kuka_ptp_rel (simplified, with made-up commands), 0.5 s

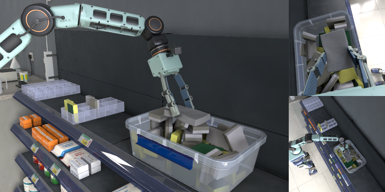R joints 35 44 10 56 146 -67 67, 580 -453 225, 3 -49 -87, -100 -7 0, 67. Torso joints 438. Camera -30 -952 480, 64 72 -27, 75 -67 1

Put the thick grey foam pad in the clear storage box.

PTP_REL {A1 3.15, A2 8.04, A3 0.79, A4 -0.61, A5 -3.27, A6 7.44, A7 1.74}
GRIP(65.7)
